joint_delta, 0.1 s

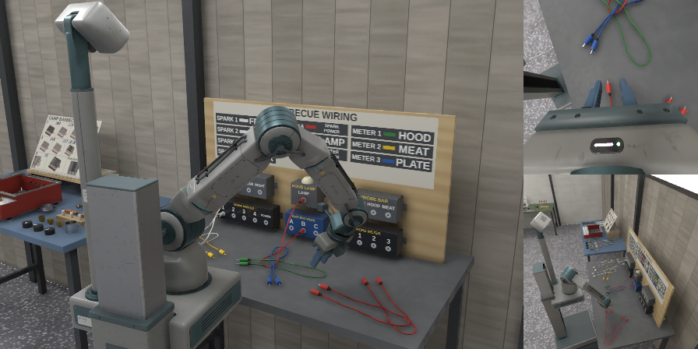R joints 92 42 41 113 2 51 -122, 342 -297 107, 23 49 -84, 91 -41 0, 32. Torso joints 550. Camera -1039 -737 773, 88 40 -27, 41 -91 -2

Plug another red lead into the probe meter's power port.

R501540480454459536459500
